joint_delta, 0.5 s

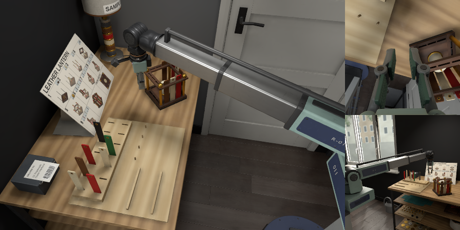R joints 22 95 218 218 0 -95 -46, 880 -331 210, 0 0 -100, 42 -91 0, 22. Torso joints 626. Base. Camera 604 458 917, 12 -66 -74, -98 -19 1

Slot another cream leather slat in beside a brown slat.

R404501493493503497709500
